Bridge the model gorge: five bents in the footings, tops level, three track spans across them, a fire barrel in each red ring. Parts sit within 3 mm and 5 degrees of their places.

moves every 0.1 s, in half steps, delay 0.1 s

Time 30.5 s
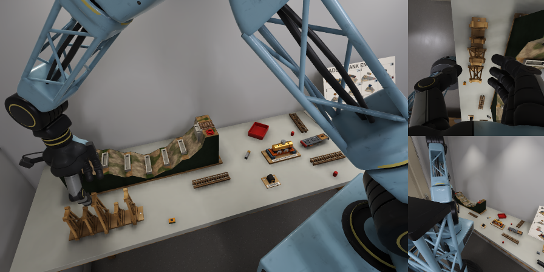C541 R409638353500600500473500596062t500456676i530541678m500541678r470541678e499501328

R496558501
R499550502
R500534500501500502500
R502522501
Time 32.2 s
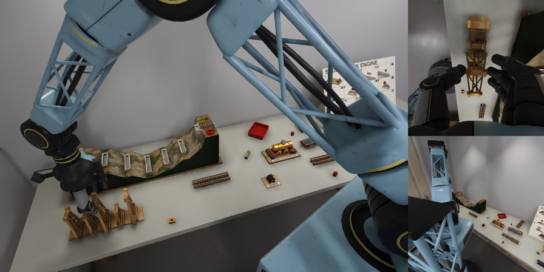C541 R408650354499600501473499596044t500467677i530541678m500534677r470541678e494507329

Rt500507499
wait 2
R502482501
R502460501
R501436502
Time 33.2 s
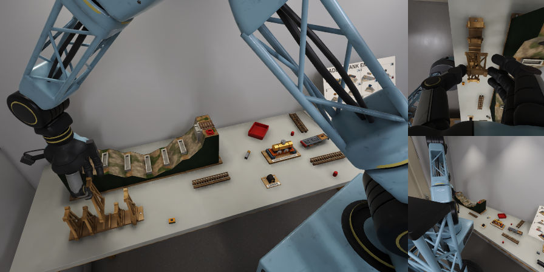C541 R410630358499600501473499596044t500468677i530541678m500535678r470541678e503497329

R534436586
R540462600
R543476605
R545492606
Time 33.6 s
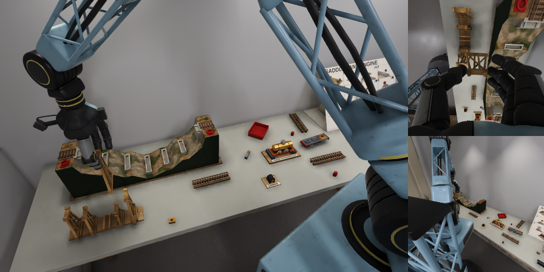C541 R417620376499600500473499596044t500468677i530541678m500535678r470541678e510494335

R544500608
R544512608
R542520607
R542530603
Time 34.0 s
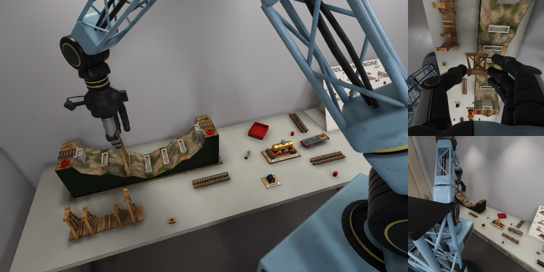C541 R426622398499600500473500596044t500468677i530541678m500535678r470541678e513496345

R540540596500500500500
R531552576
R521556555500500500500
R511550526
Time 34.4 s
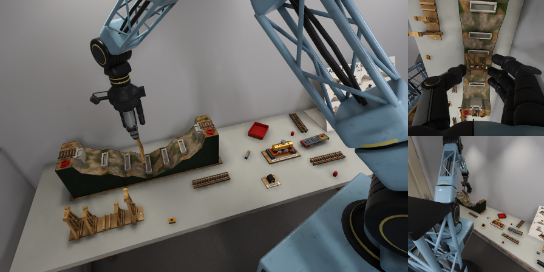C541 R433632414500600500473500596044t500468677i530541678m500535678r470541678e512502355

R504536507
R501518498
hold
hold
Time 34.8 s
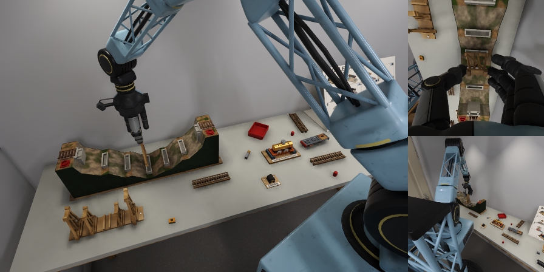C541 R433637415500600500473500596044t500468677i530541678m500535678r470541678e511504357

hold
hold
R500514500
R502528501502500501500
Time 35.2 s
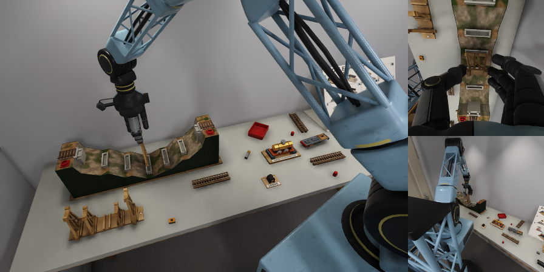C541 R433637415500600500473500596044t500468677i530541678m500535678r470541678e511504357

R502538501
R500538500
R500532500
R500522500
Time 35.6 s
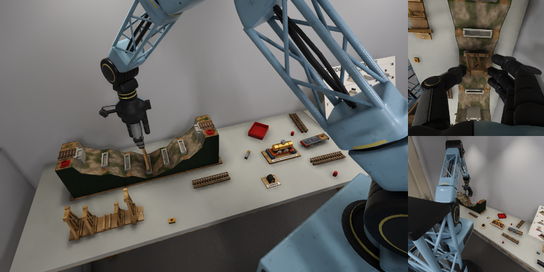C541 R433645415500600501473499596044t500468677i530541678m500535678r470541678e508507358

R500510500
hold
hold
hold
Rt500494500m500504500
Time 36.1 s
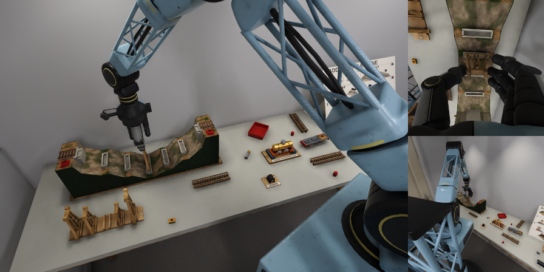C541 R433646415500600501473499596044t500468677i530541678m500535678r470541678e508508358

hold
Rt500493500m500505500
Rt500494500m500505500
Rt500494500
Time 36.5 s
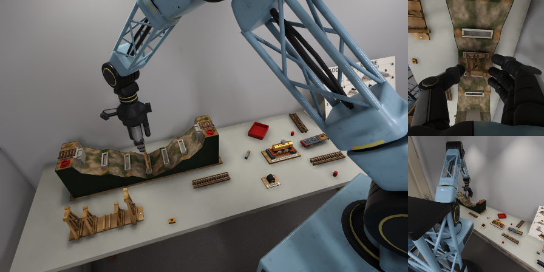C541 R433646415500600501473499596055t500462677i530541678m500540678r470541678e508508358

Rt500495499
Rt500495499
hold
hold
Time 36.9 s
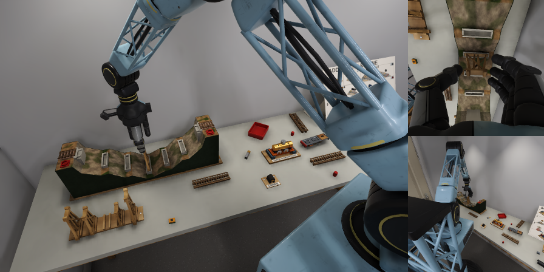C541 R433646415500600501473499596063t500456676i530541678m500542678r470541678e508508358

hold
hold
hold
R502482501t500501500m500499500
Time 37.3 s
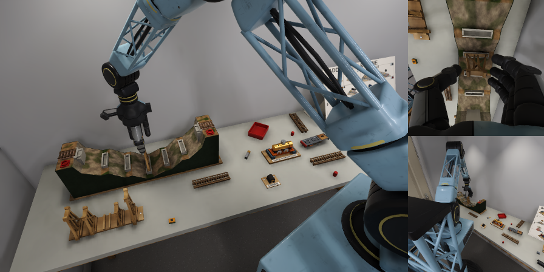C541 R433646415500600501473499596064t500455676i530541678m500542678r470541678e508508358

R501462498
R500448485
R500450466
R497462434
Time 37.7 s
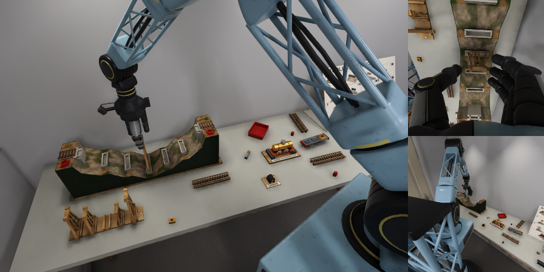C541 R433638412499600501473499596062t500456676i530541678m500542678r470541678e511503355

R493474406
R493490387499500498500
R491504384
R493518385
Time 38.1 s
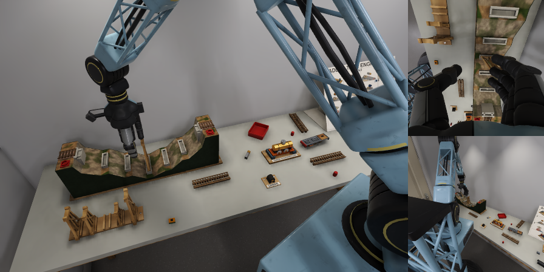C541 R432635392500600501473499596062t500456676i530542678m500541678r470541678e512496344

R495526386
R495532392
R494538402
R495546421
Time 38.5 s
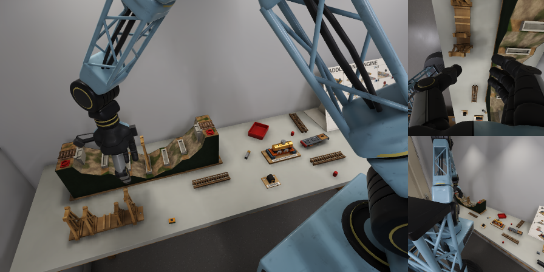C541 R431641370500600501473499596062t500456676i530542678m500541678r470541678e509494334

R497550436
R498548460
R499544477
R501536490
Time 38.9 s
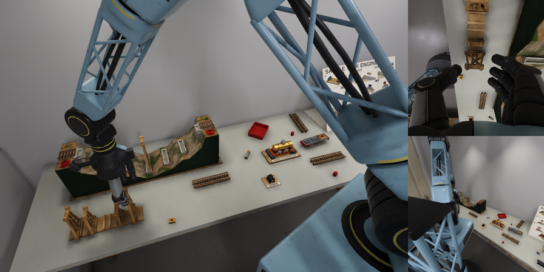C541 R430651360500600501473500596062t500456676i530542678m500541678r470541678e504498331

R501526496
R500512500
hold
hold
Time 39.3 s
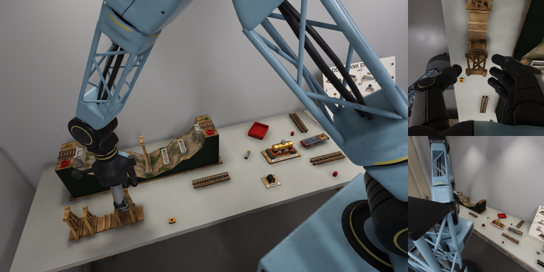C541 R430655360500600500473500596062t500456676i530542678m500541678r470541678e502499332

hold
Rt500504501m500498501
Rt500506500m500494499
Rt500506500
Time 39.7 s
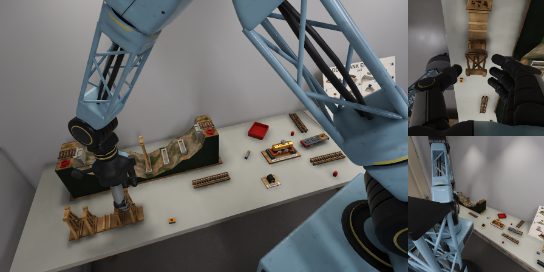C541 R430654360500600500473500596058t500458676i530542678m500539678r470541678e503499332

Rt500507500m500494499
Rt500506500m500495499
Rt500506500m500496500
Rt500506500m500496500
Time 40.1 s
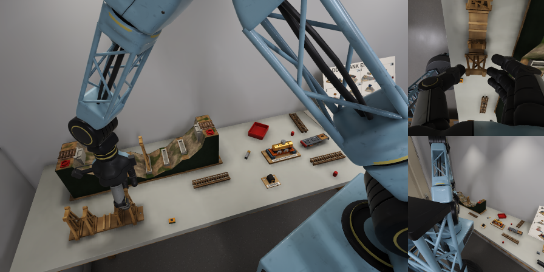C541 R430654360500600500473500596046t500465676i530542678m500534677r470541678e503499332

Rt500506500m500496500
Rm500495499
Rt500504500
hold
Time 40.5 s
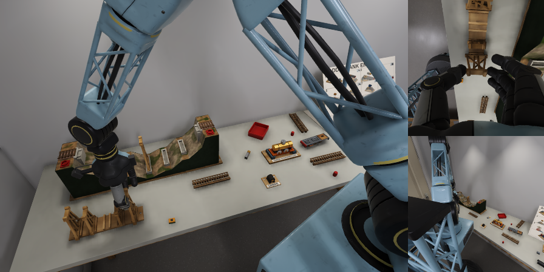C541 R430654360500600500473500596044t500467677i530542678m500534677r470541678e503499332

hold
hold
hold
R502482501
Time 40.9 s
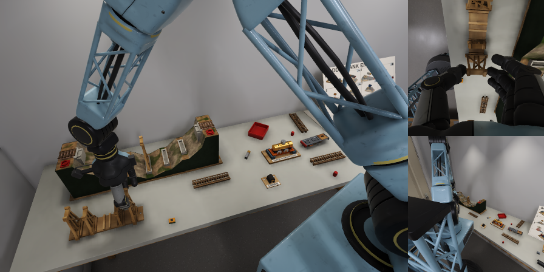C541 R430654360500600500473500596044t500467677i530542678m500534677r470541678e503499332

R502464501
R501442502
R502432507
R506416521
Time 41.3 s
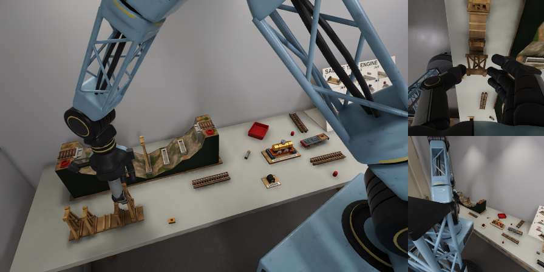C541 R430645360500600500473500596044t500467677i530542678m500534677r470541678e508494330

R514406536e556462509
R521408555e556466515
R526418571e549472519
R529432584498500499500e540480521
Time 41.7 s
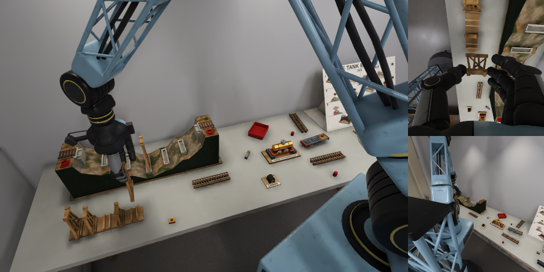C541 R434627370500600500473500596044t500467677i530542678m500534677r470541678e518487332

R531442589e534486525
R535454597
R535462598500500500500
R535476603
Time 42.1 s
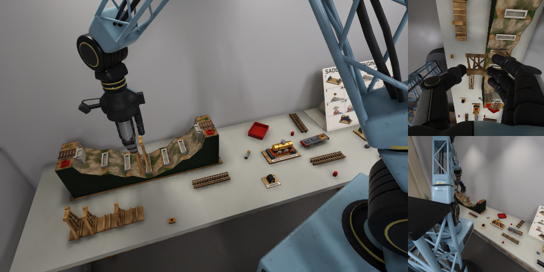C541 R441616389500600500473500596044t500467677i530542678m500534677r470541678e525485338

R537490603
R535512603
R535532598
R531558585
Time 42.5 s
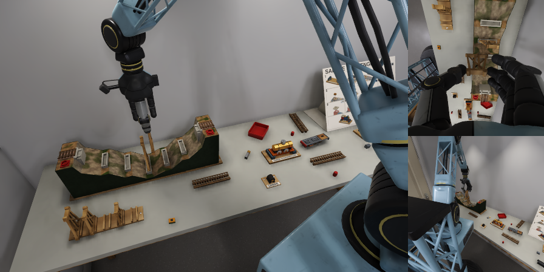C541 R448618409500600499473501596044t500467677i530542678m500534677r470541678e525489348

R525574568
R516582545
R508578528
R505564512
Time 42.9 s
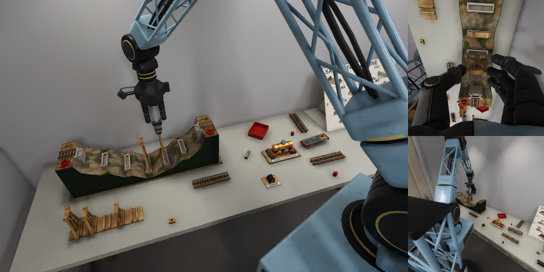C541 R452633420500600499473501596044t500467677i530542678m500534677r470542678e521496357

R503548503
R501526498
hold
hold
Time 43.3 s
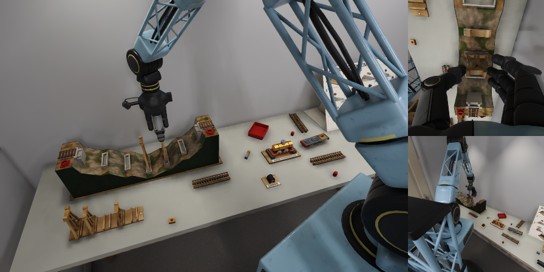C541 R452640421500600500473500596044t500467677i530542678m500534677r470541678e519499359

hold
hold
R500508500498500499500
R500516500
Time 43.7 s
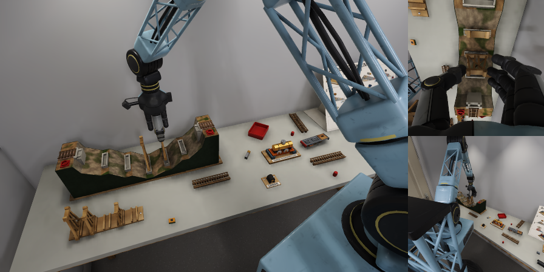C541 R452640420500600500473500596044t500467677i530542678m500534677r470542678e519499359

R500524500
R500524500
R500520500
R500514500
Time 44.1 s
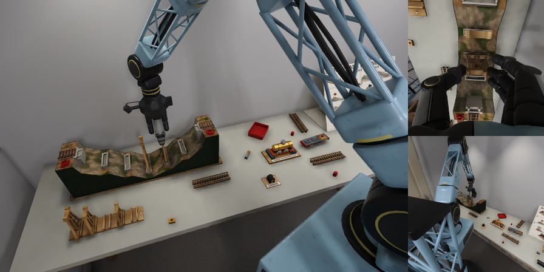C541 R452645420500600499473501596044t500467677i530542678m500534677r470541678e517501361

hold
hold
hold
hold
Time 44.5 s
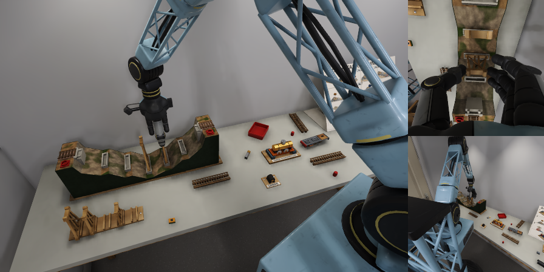C541 R452646420500600499473501596044t500467677i530542678m500534677r470541678e517502361

hold
hold
hold
hold
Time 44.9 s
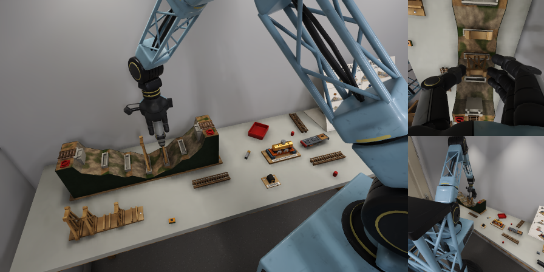C541 R452646420500600499473501596044t500467677i530542678m500534677r470541678e517502361

Rt500494500m500504500
hold
Rt500493500m500505500
Rt500494500m500505501
Rt500495499m500505500
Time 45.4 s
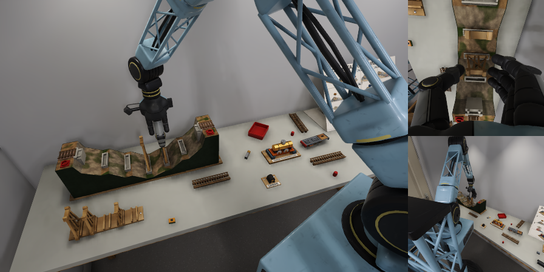C541 R452646420500600499473501596056t500460677i530542678m500539678r470541678e517502361

Rt500496499m500503500
Rt500496499m500502500
hold
hold
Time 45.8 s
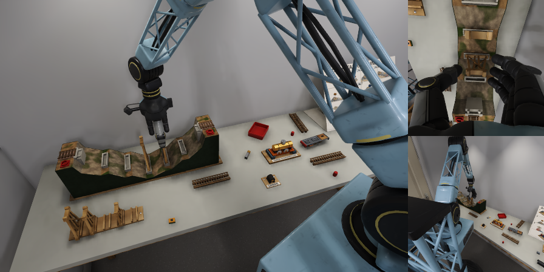C541 R452646420500600499473501596064t500455676i530542678m500542678r470541678e517502361

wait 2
R502482501t500501500m500499500
R501462498
R491446489
R478444475
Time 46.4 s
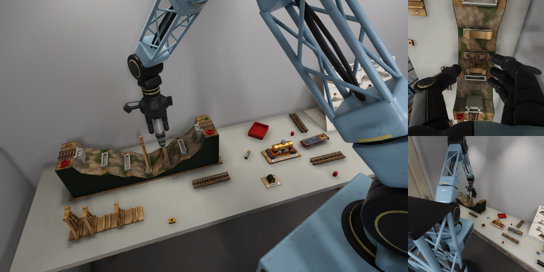C541 R452641420500600499473501596063t500455676i530542678m500542678r470542678e519499359

R456448453
R438454435
R428468421
R427482417
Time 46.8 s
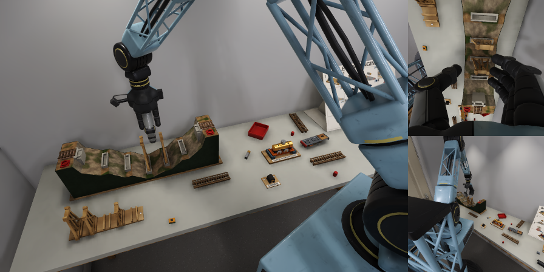C541 R442631410500600499473501596063t500455676i530542678m500542678r470541678e517496351

R426492415
R423496416
R424504414
R423510416
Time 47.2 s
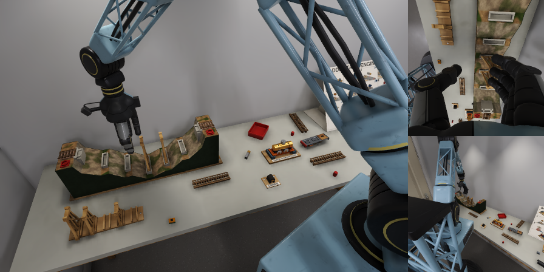C541 R427629393500600499474501596063t500455676i530542678m500542678r470541678e510498343

R423514416
R425518416
R425524416
R425528418
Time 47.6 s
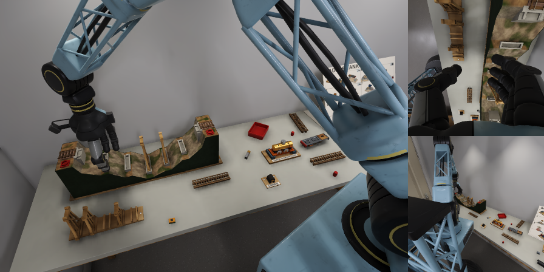C541 R411633376500600499473501596063t500455676i530542678m500542678r470541678e500503336

R428534420
R430540420501500502500
R435546426
R441552434
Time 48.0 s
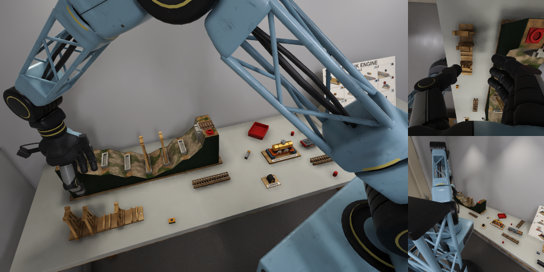C541 R397640360500600500473500596063t500455676i530542678m500542678r470542678e490511329

R453558448
R462558459
R475552472
R484546483
